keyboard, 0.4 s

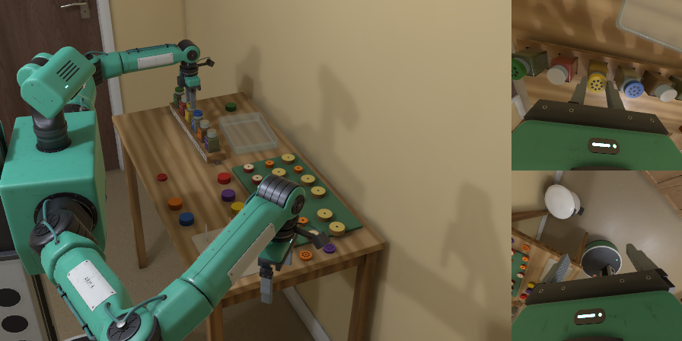R 51 869 909, 0 100 0, -37 0 -93, 110. L -239 1042 2034, 0 100 0, 41 1 -91, 36. Base. Camera 1154, 0 55 83, 100 -1 0

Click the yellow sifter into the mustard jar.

R> s2 L> f15 s2 x12
